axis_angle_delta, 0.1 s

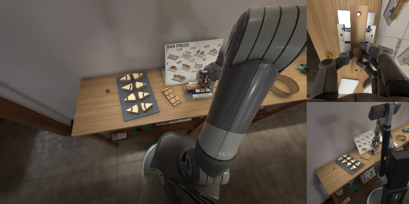R 591 4 112, 7 5 -100, 90 43 9, 20, tips 0 -23 175, 30 10 178, 0 20 178, -30 6 177. Base. Camera 1 179 755, 44 16 -88, 34 -94 0

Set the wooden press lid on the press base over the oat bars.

position: 0.0 0.0 -0.3; gripper: 0.6; thumb: 0.0 0.7 -0.1; index: 0.0 -0.5 -0.2; middle: 0.0 -0.9 -0.3; ring: 0.0 -0.1 0.0
base: 0.0 0.0 0.0
